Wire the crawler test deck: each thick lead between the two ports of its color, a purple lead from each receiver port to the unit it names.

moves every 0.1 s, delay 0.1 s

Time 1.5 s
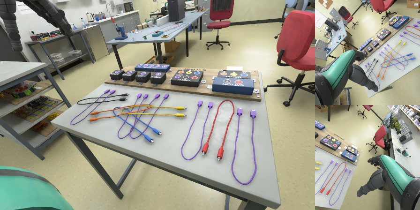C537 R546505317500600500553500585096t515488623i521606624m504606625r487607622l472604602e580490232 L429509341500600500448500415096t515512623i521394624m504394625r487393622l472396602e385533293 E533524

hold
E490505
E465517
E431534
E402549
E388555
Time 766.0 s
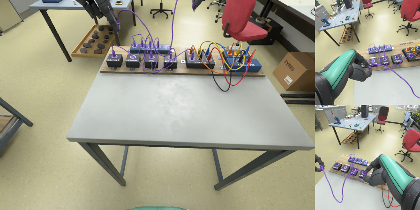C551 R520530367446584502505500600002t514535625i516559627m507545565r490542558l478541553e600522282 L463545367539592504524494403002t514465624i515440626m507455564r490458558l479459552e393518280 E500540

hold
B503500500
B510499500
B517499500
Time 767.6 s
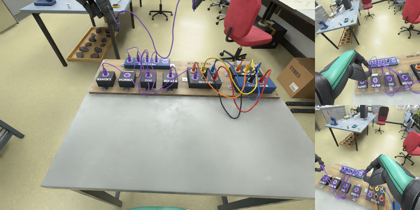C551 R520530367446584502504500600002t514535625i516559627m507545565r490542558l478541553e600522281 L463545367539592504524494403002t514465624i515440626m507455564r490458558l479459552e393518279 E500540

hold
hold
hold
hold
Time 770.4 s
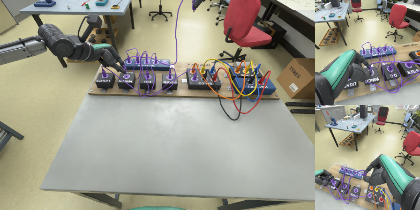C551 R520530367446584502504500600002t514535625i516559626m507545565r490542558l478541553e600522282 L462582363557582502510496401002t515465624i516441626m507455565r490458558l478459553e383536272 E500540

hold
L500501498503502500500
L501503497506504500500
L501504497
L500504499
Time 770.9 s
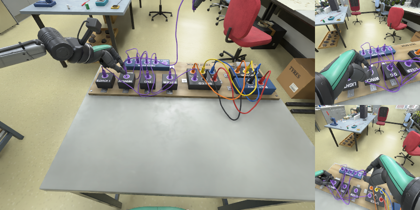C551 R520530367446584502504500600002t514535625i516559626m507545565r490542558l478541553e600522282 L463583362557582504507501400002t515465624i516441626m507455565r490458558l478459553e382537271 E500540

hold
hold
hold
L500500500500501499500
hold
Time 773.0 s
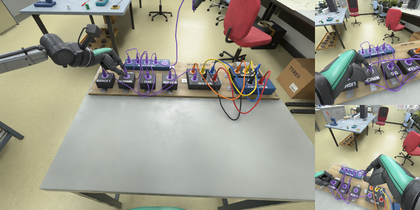C551 R520530367446584502504500600002t514535625i516559626m507545565r490542558l478541553e600522282 L463586362558581504505501400002t515466624i517442626m507455563r490457556l478458551e382538270 E500540

L499505503493512500500
L499504503491508500500
L500504501491495501500
L500503499493486502500
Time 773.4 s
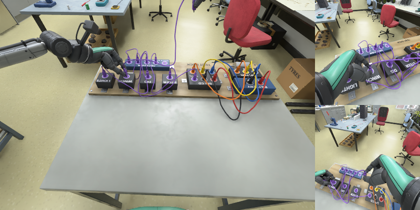C551 R520530367446584502504500600002t514535625i516559626m507545565r490542558l478541553e600522282 L462586363558581493496495400002t515465624i517442626m507455563r490457556l478458551e384538273 E500540

L502503498496485502500e501492502
L504503499500494501500
L505504499503506500500
L504504499505514499500
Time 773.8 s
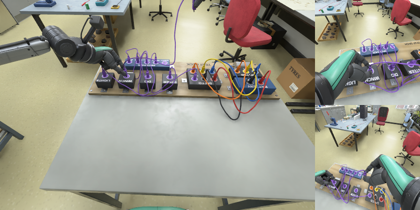C551 R520530367446584502504500600002t514535625i516559626m507545565r490542558l478541553e600522282 L462585363558582498512490401002t515465624i517442626m507455563r490457556l478458551e384535274 E500540

L501504499506516499500
L499504499506508499500
L498504498506497500500
L499504497504492500500
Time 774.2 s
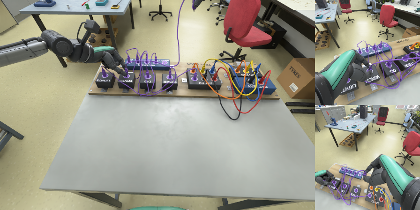C551 R520530367446584502504500600002t514535625i516559626m507545565r490542558l478541553e600522282 L463586363558581495495498400002t516466624i517442626m507455563r490457556l478458551e384537273 E500540

hold
L501504499500498500500
hold
hold
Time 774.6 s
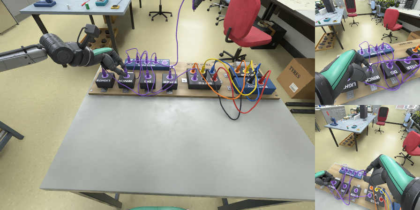C551 R520530367446584502504500600002t514535625i516559626m507545565r490542558l478541553e600522282 L463586362558581503502502400002t515465624i517442626m507455563r490457556l478458551e382537271 E500540

L500503500
hold
L500504501498500501500
L499505502493501501500
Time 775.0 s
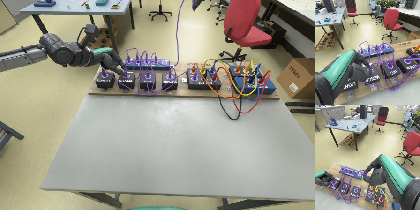C551 R520530367446584502504500600002t514535625i516559626m507545565r490542558l478541553e600522282 L463586362558581503502502400002t515466624i517442626m507455563r490457556l478458551e382537271 E500540

L498505503489500500500e507495509
L499505503489495500500
L500504501491491501500
L502504499495492502500
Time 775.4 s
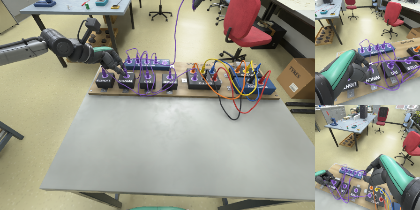C551 R520530367446584502504500600002t514535625i516559626m507545565r490542558l478541553e600522282 L462586363559581495504491401002t516466624i517442626m507455563r490457556l478458551e384536273 E500540

L503504499
L503504499502502500500
L502504499505507500500
L501505498507509500500
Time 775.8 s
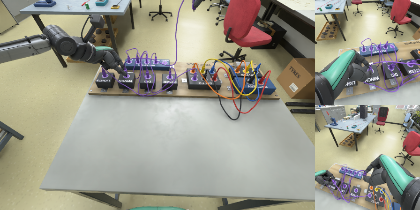C551 R520530367446584502504500600002t514535625i516559626m507545565r490542558l478541553e600522282 L463586363558581496510488401002t516465624i517442626m507455563r490457556l478458551e385535274 E500540

L501505498508506500500
L500505497507500500500
L499505497506496500500
hold
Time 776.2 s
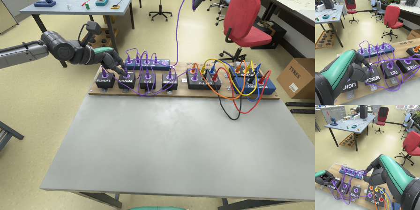C551 R520530367446584502504500600002t514535625i516559626m507545565r490542558l478541553e600522282 L463586363558581501503499400002t516465624i517442626m507455563r490457556l478458551e383536272 E500540

hold
hold
L501504500
hold
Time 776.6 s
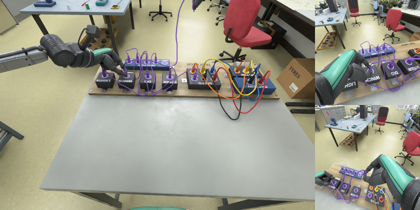C551 R520530367446584502504500600002t514535625i516559626m507545565r490542558l478541553e600522282 L462586363558581505506502400002t516465624i517442626m507455563r490457556l478458551e382537271 E500540

hold
hold
L501505499499497501500
L500505499499495501500
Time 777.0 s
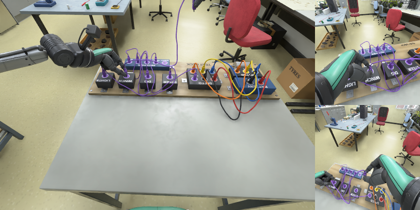C551 R520530367446584502504500600002t514535625i516559626m507545565r490542558l478541553e600522282 L463586362558581505506502400002t516465624i517442626m507455563r490457556l478458551e382537271 E500540

L501506500500501500500
L500506501500507500500e502497503
L500507500499503500500
L500507499499495501500
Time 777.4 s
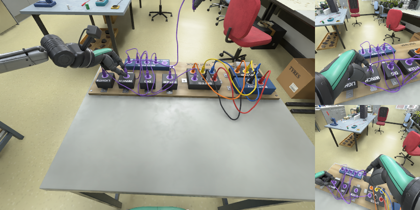C551 R520530367446584502504500600002t514535625i516559626m507545565r490542558l478541553e600522282 L463586363558581504505502400002t516465624i517442626m507455563r490457556l478458551e382536271 E500540

L501507499499498501500
L501507500499506500500
L500508501499505500500
L500508500499499500500
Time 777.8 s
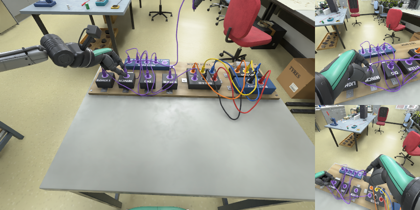C551 R520530367446584502504500600002t514535625i516559626m507545565r490542558l478541553e600522282 L462586362558581504504502400002t516465624i517442626m507455563r490457556l478458551e382535271 E500540

L501507499499496501500
hold
L501507500
hold
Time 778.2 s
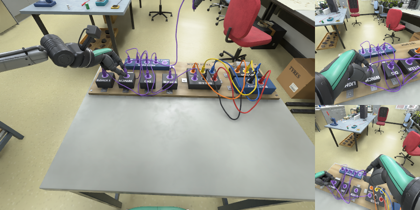C551 R520530367446584502504500600002t514535625i516559626m507545565r490542558l478541553e600522282 L462586363558581505506502400002t516465624i517442626m507455563r490457556l478458551e382535271 E500540

hold
L500507500499498500500
L500507500500497500500
L501508500499501501500
